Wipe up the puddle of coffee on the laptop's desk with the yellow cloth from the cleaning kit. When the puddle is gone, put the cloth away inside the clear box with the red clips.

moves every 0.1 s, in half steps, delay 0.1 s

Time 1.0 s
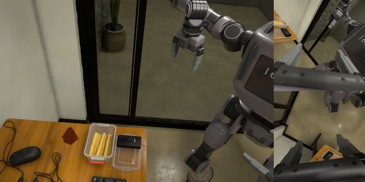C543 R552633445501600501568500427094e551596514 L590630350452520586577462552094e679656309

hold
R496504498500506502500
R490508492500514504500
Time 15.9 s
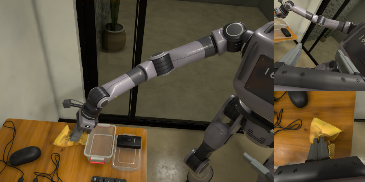C543 R448695392455587479476511597005e530638448 L590630350452520586577463552094e679656309

R475504475496500502500
R468504489492502510500
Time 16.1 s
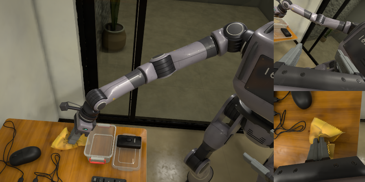C543 R446695389455587479476512596005e530635441 L590630350452520586577463552094e679656309

R466502503491504516500
R465502517493502518500
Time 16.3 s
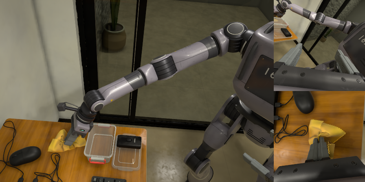C543 R443695388451584476477514596005e530633436 L590630350452520586577463552094e679656309

R469502523495500516500
R473502529498500512500
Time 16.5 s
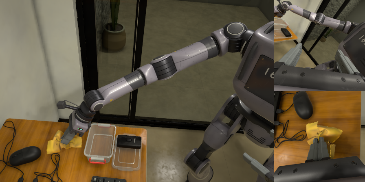C543 R439695389446580474476515596005e531634437 L590630350452520586577463552094e679656309

R477504535498500508500
R483506537
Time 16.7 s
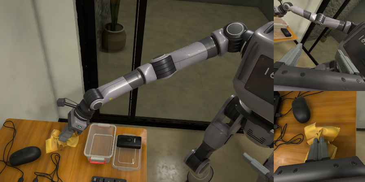C543 R437695392443578474476515596005e530634438 L590630350452520586577462552094e679656309

R489506538502500500500
R493508540504500496500
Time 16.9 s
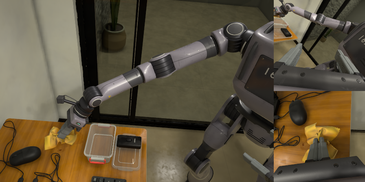C543 R435695396442577473475515596005e530635441 L590630350452520586577463552094e679656309

R498508542504500494500
R506510542504500492500
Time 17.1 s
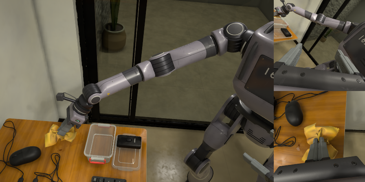C543 R435695399443578474475514596005e529635442 L590630350452520586577463552094e679656309

R513510538504500492500
R523510531506500492500
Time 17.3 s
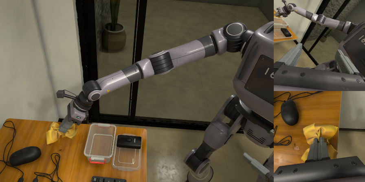C543 R435695403445579474475514596005e529635446 L590630350452520586577463552094e679656309

R531512521506500492500
R536512505504500490500
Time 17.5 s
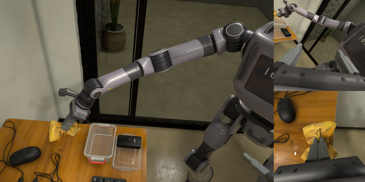C543 R438695406446581476476512596005e529637452 L590630350452520586577463552094e679656309

R538512493504500490500
R535512481
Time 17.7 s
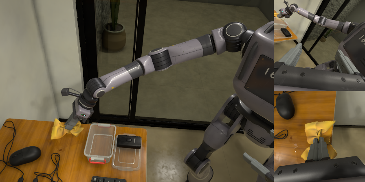C543 R441695406448582477476512596005e529638456 L590630350452520586577463552094e679656309

R531510473502498492500
R527510469502498492500
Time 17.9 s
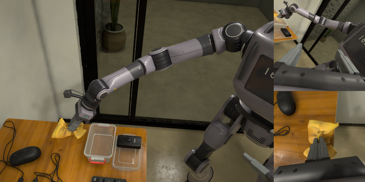C543 R444695404449583478476511597005e530639458 L590630350452520586577463552094e679656309

R523510465502500492500
R519508461
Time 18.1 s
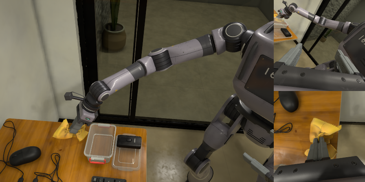C543 R446695401451584479476511597005e530639457 L590630350452520586577463552094e679656309

R514508458500498494500
R508508458500498494500
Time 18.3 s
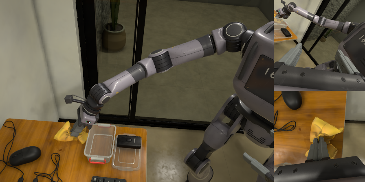C543 R448695397452585479477511597005e530639454 L590630350452520586577463552094e679656309

R501506460500500494500
R491506464500500496500
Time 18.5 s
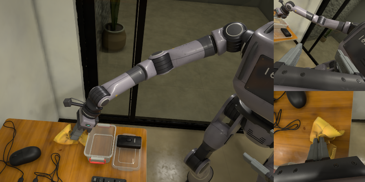C543 R448695393454586479477511597005e530638450 L590630350452520586577463552094e679656309

R481506469
R475504481496500506500
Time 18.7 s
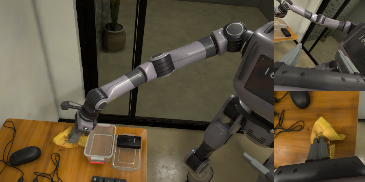C543 R447695390455587479477511597005e530636443 L590630350452520586577463552094e679656309

R468502495492502512500
R466502511493502516500
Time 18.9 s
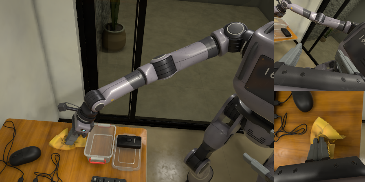C543 R444695388453585478477512597005e530633437 L590630350452520586577463552094e679656309

R467502519495500516500
R473502527498500512500
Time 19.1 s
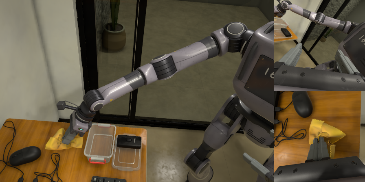C543 R441695389448582476477513596005e530633436 L590630350452520586577463552094e679656309

R479504533498500508500
R485504537500500502500
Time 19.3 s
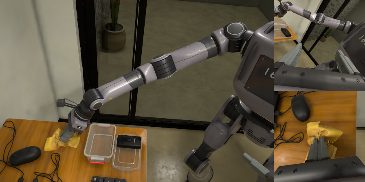C543 R438695392445579475476513596005e530634438 L590630350452520586577463552094e679656309

R489506538502500498500
R497508540504500496500
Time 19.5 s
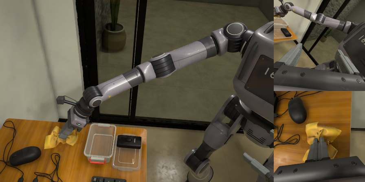C543 R436695396444579475476514596005e530634440 L590630350452520586577463552094e679656309

R507508538504500494500
R519510531504500492500
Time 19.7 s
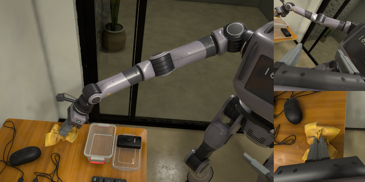C543 R436695399445580476476513596005e529634443 L590630350452520586577463552094e679656309

R527510519504500492500
R532510499504500492500
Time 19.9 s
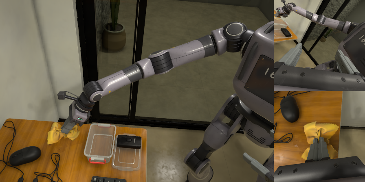C543 R438695402447581477476512596005e529636448 L590630350452520586577463552094e679656309

R529510483504500492500
R519510471
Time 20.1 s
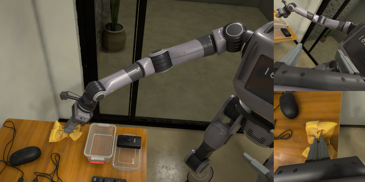C543 R441695401448583478477511597005e529637452 L590630350452520586577463552094e679656309

R509510466
R505510476
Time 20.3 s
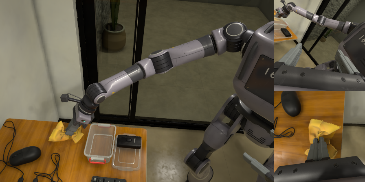C543 R442695399449583479477511597005e529637450 L590630350452520586577463552094e679656309

hold
hold
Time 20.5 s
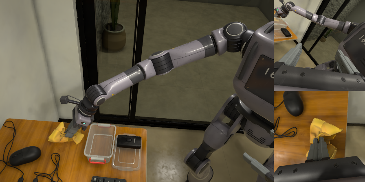C543 R442695397449583479477510597005e529636448 L590630350452520586577463552094e679656309

R502508496
R502500496
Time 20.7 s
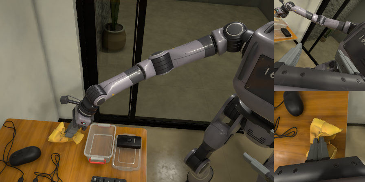C543 R442695397449583479477510597005e529636447 L590630350452520586577463552094e679656309

R504488496
R502466500
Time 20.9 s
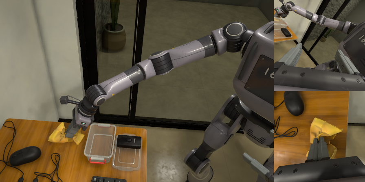C543 R443695396450584479477511597005e529636448 L590630350452520586577462552094e679656309

R500442502
R498422500
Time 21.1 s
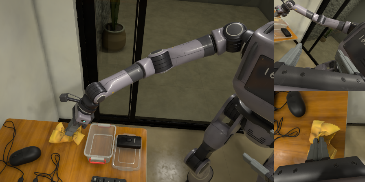C543 R443690397450584479477511597005e529636449 L590630350452520586577462552094e679656309

R500414498
R512412494502502498500
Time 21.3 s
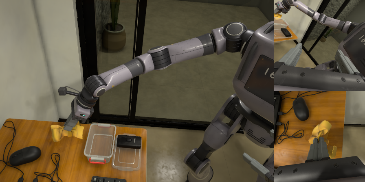C543 R443682396450584478477511597005e528633452 L590630350452520586577462552094e679656309

R528420489502504498500
R555440480506510498500
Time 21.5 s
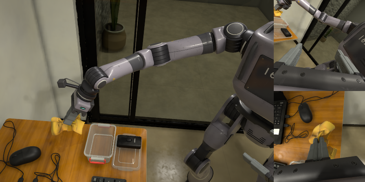C543 R445672396450584480478510597005e526630453 L590630350452520586577462552094e679656309

R577464471508516496500
R587484467510518496500
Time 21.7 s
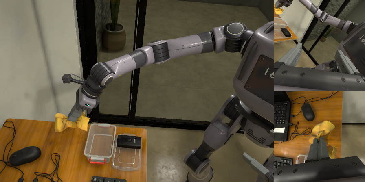C543 R451666393450585484482508598005e526629456 L590630350452520586577462552094e679656309

R587490467510516496500
R577494471508514496500
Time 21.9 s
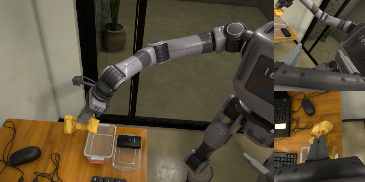C543 R461664390449586490489505599005e526629455 L590630350452520586577462552094e679656309

R563494474506512496500
R543498482506508496500
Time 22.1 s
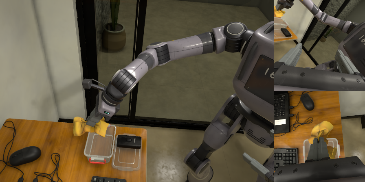C543 R469663387450586495494502600005e526630454 L590630350452520586577462552094e679656309

R526498489504506498500
R512500496
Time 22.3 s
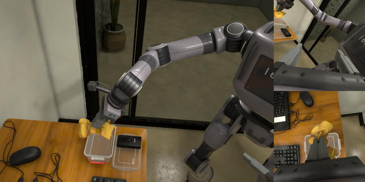C543 R473663385451587498496500600005e526630451 L590630350452520586577462552094e679656309

hold
R500502500
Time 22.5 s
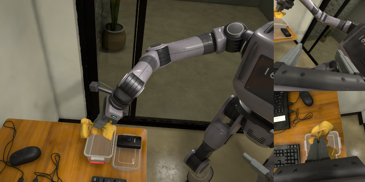C543 R474663385451587499497500600005e526630451 L590630350452520586577462552094e679656309

hold
hold
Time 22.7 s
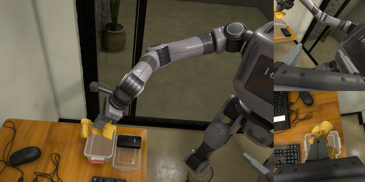C543 R474663385451587499497500600005e526630451 L590630350452520586577462552094e679656309

hold
hold
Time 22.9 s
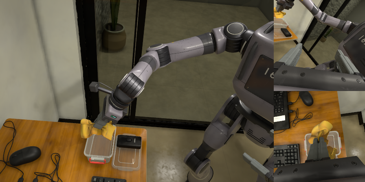C543 R474663385451587499497500600005e527630451 L590630350452520586577462552094e679656309

hold
hold
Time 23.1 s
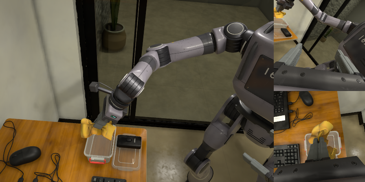C543 R474663385451587499497500600005e527630451 L590630350452520586577462552094e679656309

hold
hold
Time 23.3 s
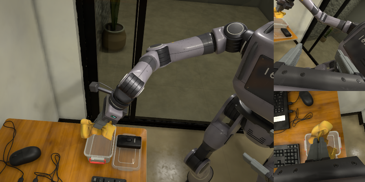C543 R474663385451587498497500600005e527630451 L590630350452520586577462552094e679656309

hold
hold
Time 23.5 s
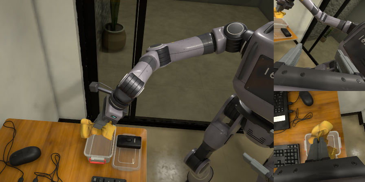C543 R474663385451587498497500600005e527630451 L590630350452520586577462552094e679656309

hold
R500510500
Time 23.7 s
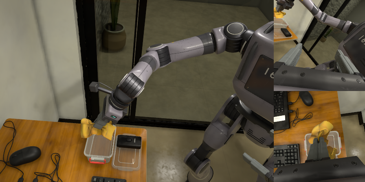C543 R474663385451587498497500600005e527630451 L590630350452520586577462552094e679656309

R502522500500500498500
R502542500500500494500
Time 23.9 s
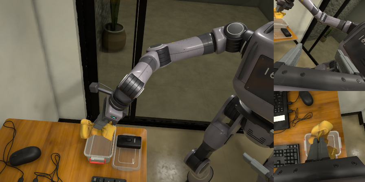C543 R474665385451587499497500600005e527630451 L590630350452520586577462552094e679656309

R502558500500500494500
R502570500500500494500
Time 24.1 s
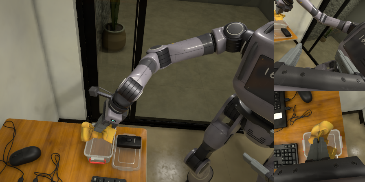C543 R474670385453588499497500600005e527632451 L590630350452520586577462552094e679656309

R502570500500500494500
R504566500500500494500
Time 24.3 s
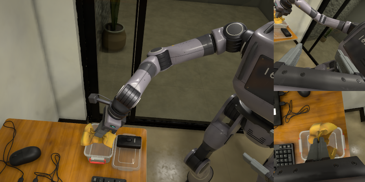C543 R474677385455589499497500600005e528634451 L590630350452520586577462552094e679656309

R502558500500500496500
R500552502
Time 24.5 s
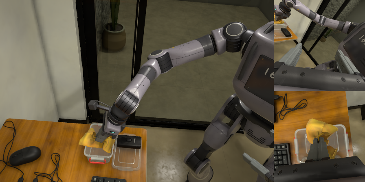C543 R475684385457590499497500600005e529637450 L590630350452520586577462552094e679656309

R500546500
R502538500
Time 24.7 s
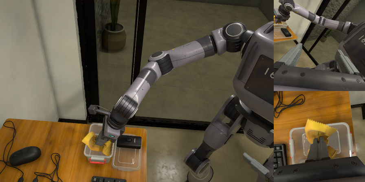C543 R475690385458591499498500600005e530639450 L590630350452520586577462552094e679656309

R500524500
R500514500
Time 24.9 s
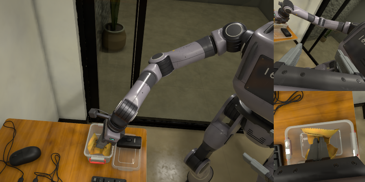C543 R475694385458591499498500600005e531640449 L590630350452520586577462552094e679656309

hold
hold
